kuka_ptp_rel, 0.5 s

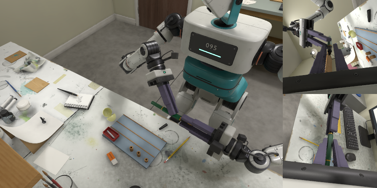R joints 51 26 -35 125 -115 84 -31, 443 17 191, 35 71 -61, 87 0 50, 16. L joints 69 61 -84 99 -4 51 154, 451 71 181, 1 -100 -1, 21 1 -98, 21. Torso joints 240. Base. Camera 874 245 790, -51 -46 -72, -64 77 -4

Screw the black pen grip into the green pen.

R: GRIP(0.0)
L: PTP_REL {A1 2.31, A2 0.04, A3 -3.17, A4 -0.06, A5 2.31, A6 -0.03, A7 14.77}
L: GRIP(0.2)
